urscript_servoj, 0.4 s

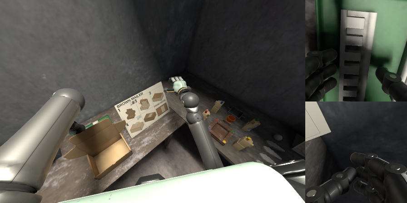R joints 2 11 -6 128 4 -53 9, 637 -237 383, 97 0 -25, 25 0 97, 0, tips 0 -8 144, 23 2 146, 0 6 147, -23 2 146. L joints 82 -3 128 72 51 3 -44, 525 440 35, 1 0 -100, 49 -87 1, 54, tips 0 37 145, 23 -35 147, 0 -35 147, -23 -35 147. Torso joints 921. Base. Camera 132 -13 795, 65 -11 -75, -17 -99 0
servoj([0.0325, 0.1948, -0.1022, 2.2309, 0.0725, -0.9333, 0.1574]) # right
rq_move(255) # right
set_thumb([0.000, -0.008, 0.144]) # right
set_index([0.023, 0.002, 0.146]) # right
set_middle([0.000, 0.006, 0.147]) # right
set_ring([-0.023, 0.002, 0.146]) # right
servoj([1.4342, -0.0481, 2.2275, 1.2595, 0.8950, 0.0443, -0.7714]) # left
rq_move(145) # left
set_thumb([0.000, 0.037, 0.145]) # left
set_index([0.023, -0.035, 0.147]) # left
set_middle([0.000, -0.035, 0.147]) # left
set_ring([-0.023, -0.035, 0.147]) # left
set_torso([0.921])
set_base([0.000, 0.000, 0.0000])

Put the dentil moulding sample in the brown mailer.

servoj([0.0363, 0.1940, -0.1034, 2.2273, 0.0733, -0.9341, 0.1562]) # right
set_thumb([0.000, -0.005, 0.143]) # right
set_middle([0.000, 0.002, 0.146]) # right
servoj([1.3978, -0.0384, 2.2385, 1.2203, 0.8748, 0.0354, -0.7526]) # left
rq_move(182) # left
set_thumb([0.000, 0.028, 0.145]) # left
set_index([0.023, -0.026, 0.147]) # left
set_middle([0.000, -0.026, 0.147]) # left
set_ring([-0.023, -0.026, 0.147]) # left
set_base([0.000, 0.000, -0.0004])
